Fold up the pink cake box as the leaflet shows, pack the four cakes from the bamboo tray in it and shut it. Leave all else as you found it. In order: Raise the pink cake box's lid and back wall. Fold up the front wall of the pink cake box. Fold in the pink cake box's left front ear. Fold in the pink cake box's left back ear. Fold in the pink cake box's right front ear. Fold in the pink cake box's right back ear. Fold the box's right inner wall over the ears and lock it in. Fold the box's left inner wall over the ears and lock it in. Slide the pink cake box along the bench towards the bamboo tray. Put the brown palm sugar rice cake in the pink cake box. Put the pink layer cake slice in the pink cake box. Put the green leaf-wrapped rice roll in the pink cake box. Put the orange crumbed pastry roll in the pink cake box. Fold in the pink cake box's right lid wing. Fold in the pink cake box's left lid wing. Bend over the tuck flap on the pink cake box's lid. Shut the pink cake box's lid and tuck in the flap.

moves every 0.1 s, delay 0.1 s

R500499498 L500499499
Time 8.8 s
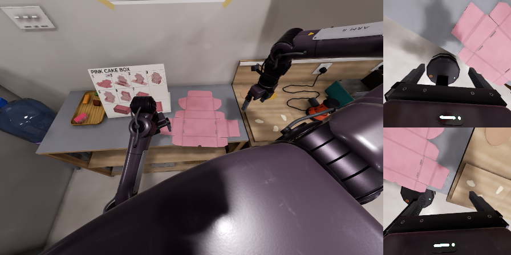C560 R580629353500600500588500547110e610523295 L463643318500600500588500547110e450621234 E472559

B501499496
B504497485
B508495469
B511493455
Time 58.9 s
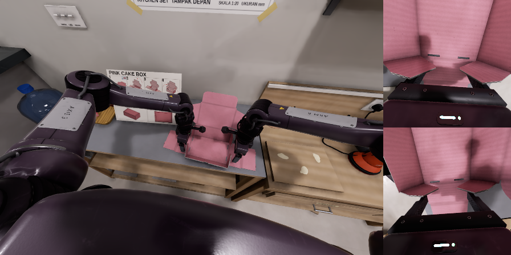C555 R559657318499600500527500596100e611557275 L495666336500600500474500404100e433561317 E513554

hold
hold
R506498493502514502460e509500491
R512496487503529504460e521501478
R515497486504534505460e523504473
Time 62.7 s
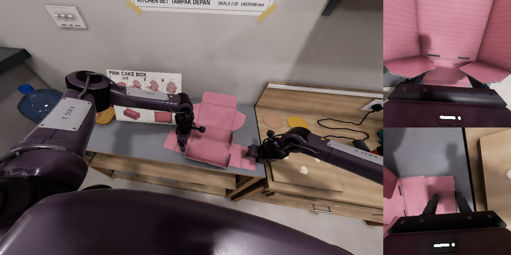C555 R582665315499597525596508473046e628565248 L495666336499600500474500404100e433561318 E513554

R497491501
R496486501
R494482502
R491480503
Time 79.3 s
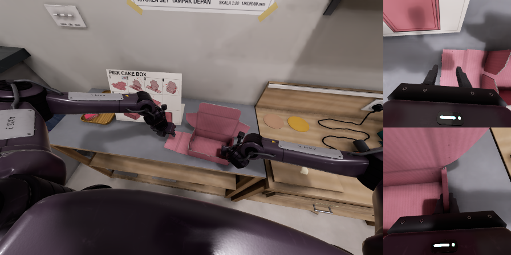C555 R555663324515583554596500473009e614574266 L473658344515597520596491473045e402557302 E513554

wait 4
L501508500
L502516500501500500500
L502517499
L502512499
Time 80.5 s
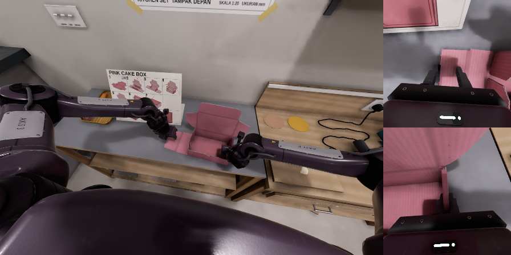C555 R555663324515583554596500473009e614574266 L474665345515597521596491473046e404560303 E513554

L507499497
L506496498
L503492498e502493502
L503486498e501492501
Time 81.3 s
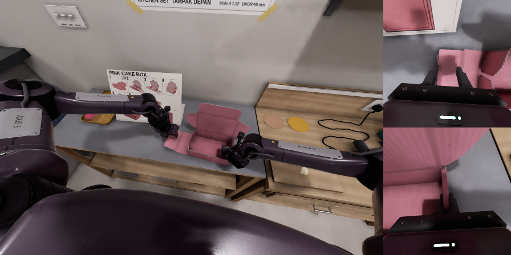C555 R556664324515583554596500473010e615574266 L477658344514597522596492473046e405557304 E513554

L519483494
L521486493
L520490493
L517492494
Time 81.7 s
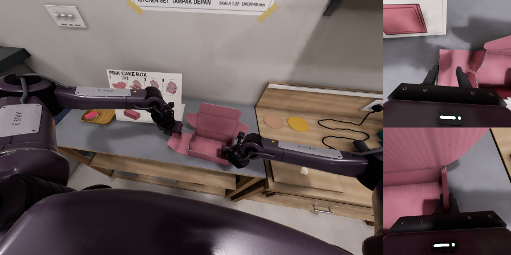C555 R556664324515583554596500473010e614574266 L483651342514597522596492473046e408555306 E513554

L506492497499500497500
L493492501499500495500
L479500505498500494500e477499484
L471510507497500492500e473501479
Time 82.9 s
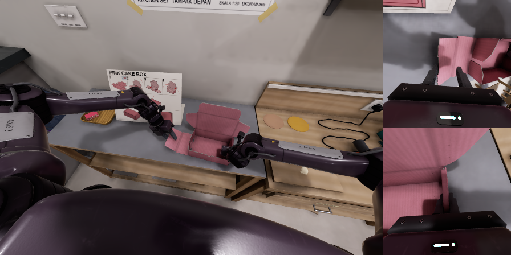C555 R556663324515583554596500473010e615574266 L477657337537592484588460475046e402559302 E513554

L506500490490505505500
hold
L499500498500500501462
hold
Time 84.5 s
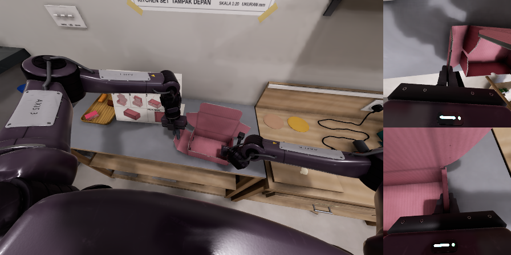C555 R555664324514582555596501474010e615574265 L487644331504596474596489474002e422550314 E513554

L528486490505501518500e567473508
L528490490505501518500e572477502
L524494491505501516500e565484496
L518497493504501512500e551494494
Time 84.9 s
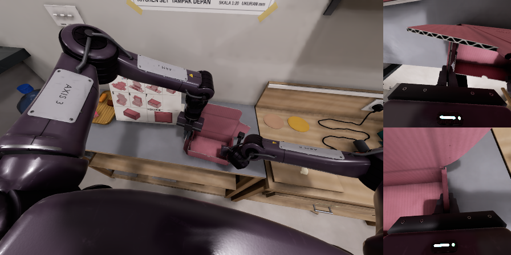C555 R554663324514582555596502473010e614574266 L499639327474595482594521474002e456536317 E513554

L509499496e527500496
L500500499500501499500
L483502504497501489500
L469506507494501480540
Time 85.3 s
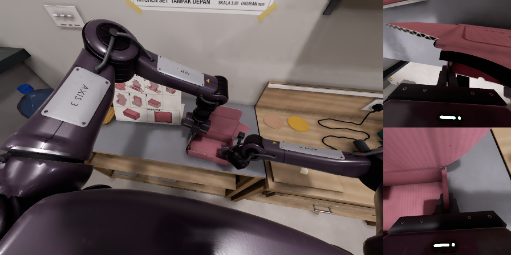C555 R554663324514582555596502473010e614574266 L498639327475595482594520474002e455535317 E513554

L464510508493500475540
L469512507494500476540
L480507505496500484540e455516492
L489500503499500491540e471512493
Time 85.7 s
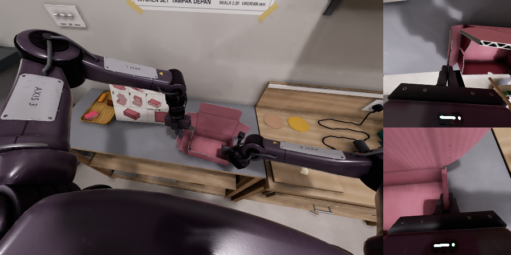C555 R556663324515583554596500473010e615574266 L487643330507596473595486473018e426540314 E513554

L493487506506498494527e471503489
L491477510514497495500e464496483
L485480517522496491500e452499473
L480492522526494486500e445507463
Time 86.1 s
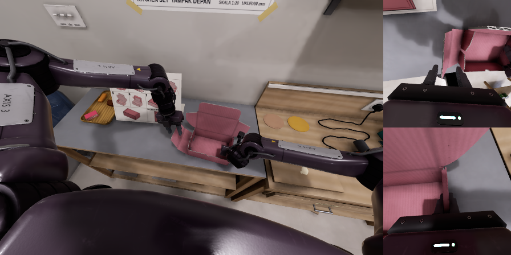C555 R555663324515583554596500472010e614575266 L483637334516598489595482473045e414540309 E513554

L480504527526492482500
L482510528523492480500
L488508518514495487500
L496503506
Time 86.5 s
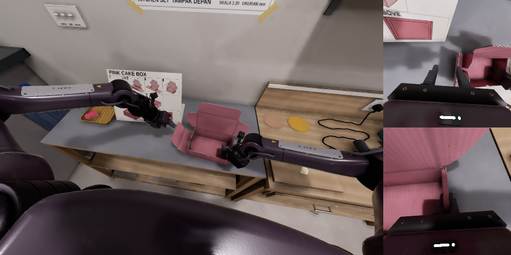C555 R556663324515583554596500473009e615574266 L474639347540588527590466474045e390549288 E513554

L502500501501499499500
hold
L500499499500500500500
L500499498
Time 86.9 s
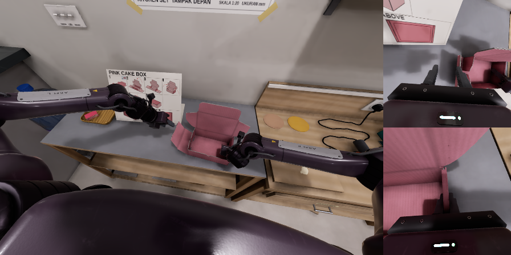C555 R555663324515583554596500473009e614574266 L474639347541587527590465475045e389549288 E513554

hold
hold
hold
L499505501501500499500
L499512502501500498507
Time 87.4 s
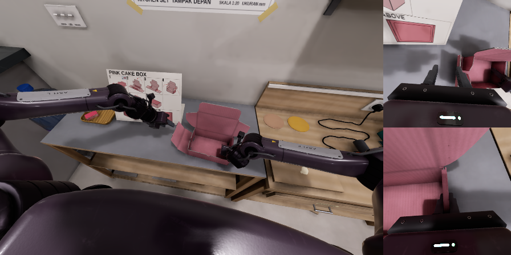C555 R555663324515583554596500473009e614574266 L474639347541587528590465475045e389549288 E513554

L504520500501499498500
L513522497502499497515
L521508493503499496500e503510505
L526491491505498494505e501507501
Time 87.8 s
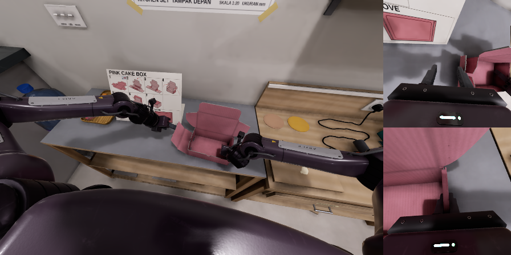C555 R555663324515583554596500473009e615574266 L477648347544584530589462475060e390553290 E513554

L527487490505497494500
L527492490505497494500
L526498492505497494500
L525503492505497494500
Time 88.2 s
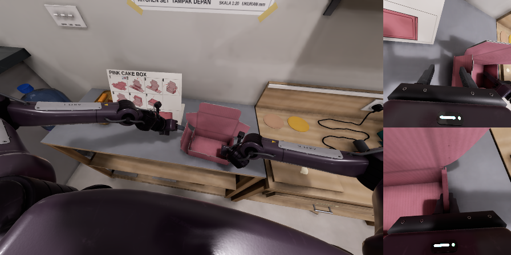C555 R555663324515583554596500473009e614574266 L488644343550577538586456476063e391556291 E513554

L525505492504498496500
L523506492504498498491
L514509494
L505512497
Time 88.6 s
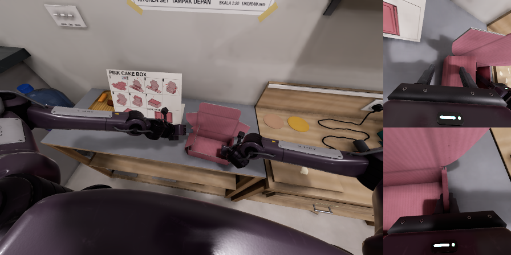C555 R555663324515583554596500473009e614574266 L498645341553572544585453476063e395559295 E513554

L507508496e510503509
L514504494500500502492e514501514
L519501493500501503492e519502516
L519502493501501505495e520502517
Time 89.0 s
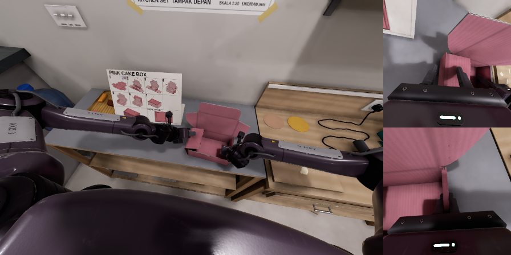C555 R555663324515583554596500473009e615574266 L503648339553572545585453476048e399561299 E513554

L513504495502500508500e521501517
L506507497503500510494e522500516
L502511499503500512500
L501515498503501513492
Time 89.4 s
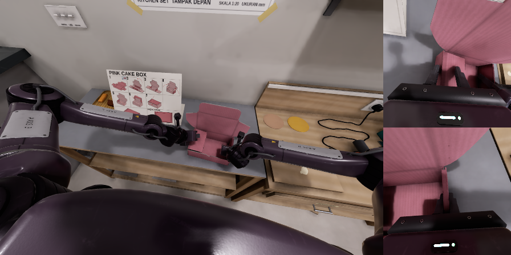C555 R555663324515583554596500473010e614574266 L508650338545575548589463475038e407561305 E513554

L500517499503501513491
L500518498502500513492
L499519499502500513495
L500518499502501513500
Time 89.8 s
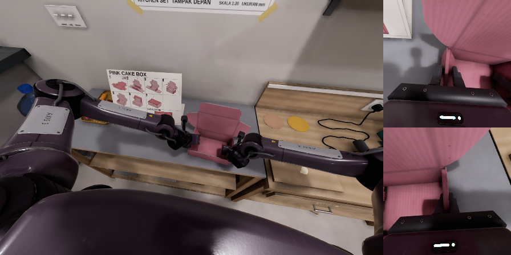C555 R556663325516583554596499472010e614575267 L507656338527580553595485474024e421564313 E513554

L499514500502500510500e525507508
L497512500501500508492
hold
L495507500500500502500
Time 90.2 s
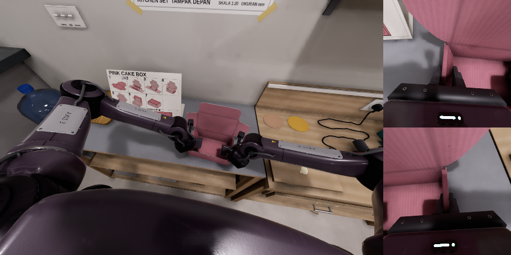C555 R555663325515583554596500473010e614574267 L507660338517581556596499473026e427566315 E513554

L494506501
L492505501
L492504501
L492504501
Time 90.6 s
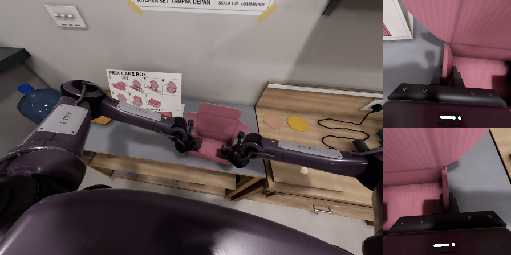C555 R555663325515583554596500473010e614574267 L507660339518581556596498472023e426566315 E513554

L492503501499500503492
L493503501499500503492
L494504501
L495504501500499503492
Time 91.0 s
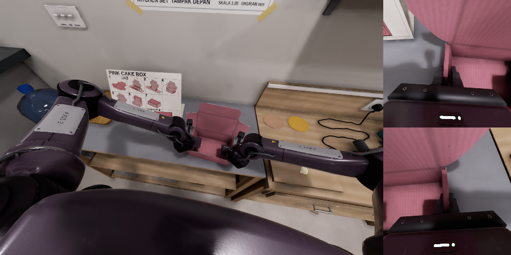C555 R555663324515583554596500473010e614574267 L506660338519581555596497472018e425565314 E513554

hold
L495505501500500503500
L496505501500500503494
hold
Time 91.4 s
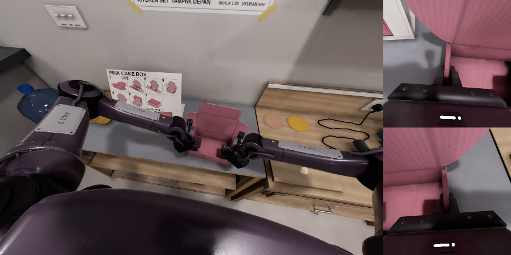C555 R555663325515583554596500473010e614574267 L506660339518581555596498472014e425566315 E513554

L497504500500500502495
hold
hold
hold
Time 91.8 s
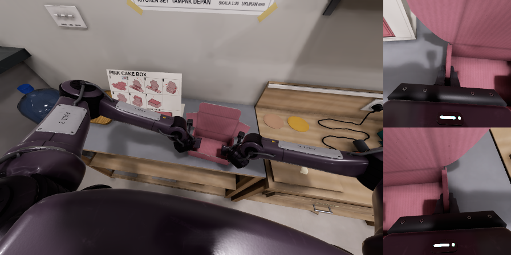C555 R555663324515583554596500473010e614574267 L505660339516581556596500472009e426566315 E513554

L498504500499500500497
L498504500499500500497
L498504500499500500497
L498504500499500500497
L499504500499500500497
L499504500499500500497
hold
L499506500
L499508500
L498511500
L498515500
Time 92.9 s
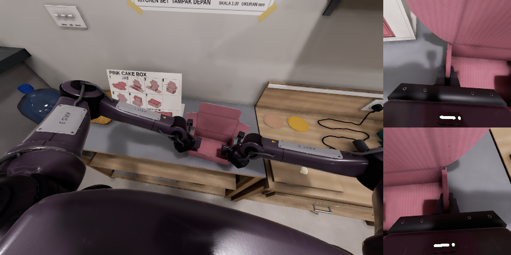C555 R555663325515583554596500473009e614574267 L505660339516581556596500472009e426566315 E513554

L498518500499500500507
L498520500
L498522499499500501507
L498521499
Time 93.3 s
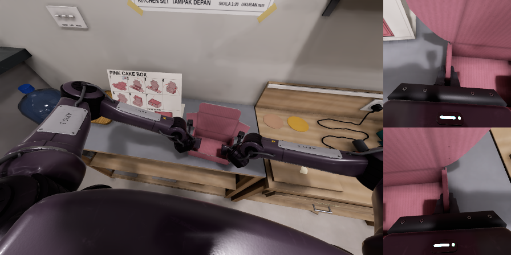C554 R556663325515583554596500473010e614575268 L505661340516581557596500472010e427567315 E513554

L498517500e500511497
R500500500500500500500 L500499501501500500500
hold
hold
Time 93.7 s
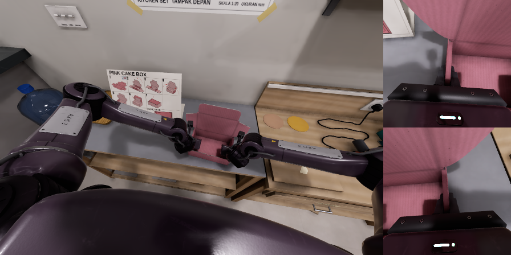C555 R555663324515583554596500473010e614574266 L505663339516582555596500472010e427568314 E513554

hold
hold
B500501500
R499501499 B499505498
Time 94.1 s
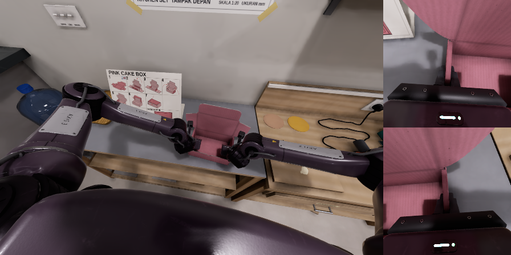C555 R555663324515583554596500473010e614574266 L505663338516581556596500472010e426568314 E513554

B498512496
B496519494
B495525493
B494531491
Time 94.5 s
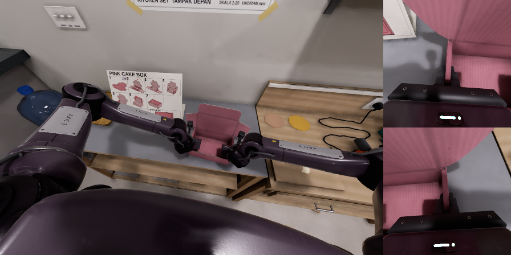C555 R555663324515583554596500473009e613574266 L504663338516582556596500472010e425568314 E513554

B494537489
B493543487
B492547485
B491551484
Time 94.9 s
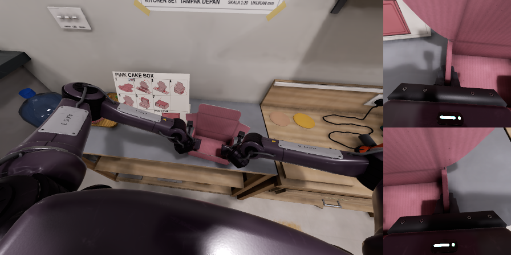C555 R555663324515583554596500473009e611574265 L505663338516582556596500472010e423567314 E513554

B490556483
B489559481
B489562480
B489565480
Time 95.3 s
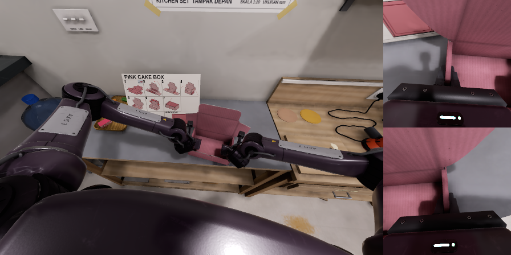C555 R555663324515583554596500473009e611574265 L505663339516581556596500472010e423568315 E513554

B489567480
B489568479
B489568479
B488568479
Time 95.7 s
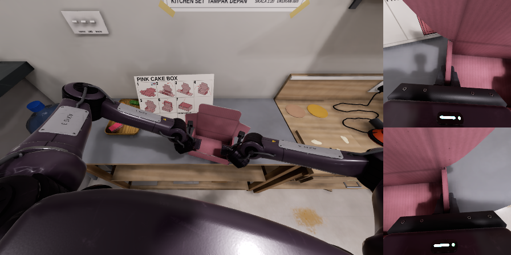C555 R555663324515583554596500473009e614574266 L505663339516581556596500472010e426568314 E513554

B488568479
B489566479
B489564480
B490562481
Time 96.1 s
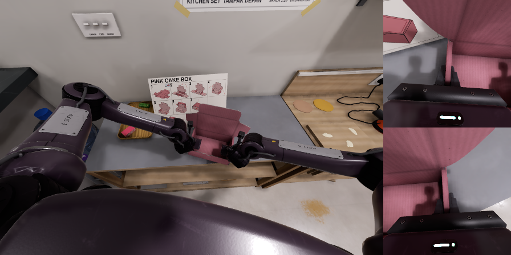C555 R555663324515583554596500473009e614574266 L505663339516581556596500472010e427568314 E513554

B490558482
B491555482
B491550484
B492546486
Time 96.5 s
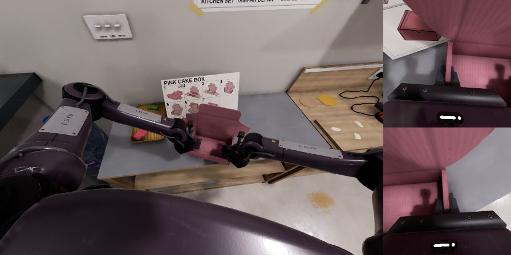C555 R556663324515583554596500473009e612574266 L505663339516581556596500472010e425568314 E513554

B493541488
B494535489
B494529490
B495523492
